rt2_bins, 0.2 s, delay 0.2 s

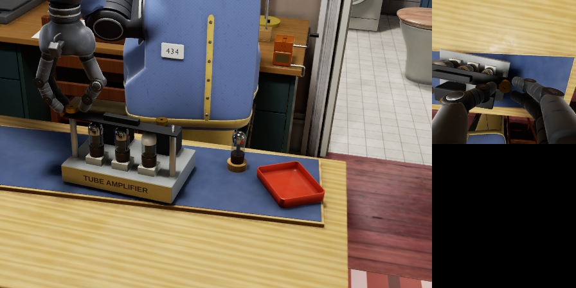R 617 -236 194, 0 0 -100, -15 -99 0, 28, tips 0 -26 177, 15 25 178, -15 25 178. Camera 1725 33 725, -87 3 -49, 1 100 5

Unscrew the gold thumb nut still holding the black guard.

0 128 127 128 128 128 51 207 128 128 128 128 128 128 128 128 128
